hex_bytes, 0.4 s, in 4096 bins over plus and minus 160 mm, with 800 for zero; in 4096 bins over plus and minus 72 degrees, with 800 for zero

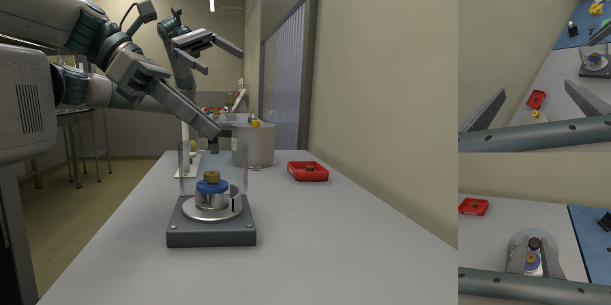R -30 63 443, 78 62 -3, -3 0 -100, 25. L -19 -84 805, 69 44 -58, -73 37 -58, 128. Base. Camera 1088, 0 22 97, 100 0 0

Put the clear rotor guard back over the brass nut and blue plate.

7567FB88A800800800FE1800800800800800800000800800800
